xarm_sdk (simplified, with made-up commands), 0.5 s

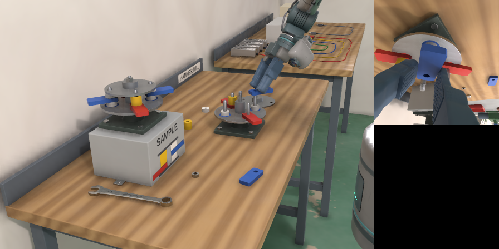R 474 -218 128, 36 49 -79, -70 71 11, 29. Camera 174 982 530, 39 -84 -39, -91 -40 -4
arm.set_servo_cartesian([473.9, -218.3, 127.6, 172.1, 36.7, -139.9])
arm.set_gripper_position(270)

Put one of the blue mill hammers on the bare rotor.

arm.set_servo_cartesian([473.2, -218.4, 116.4, 172.2, 36.7, -139.9])
arm.set_gripper_position(153)
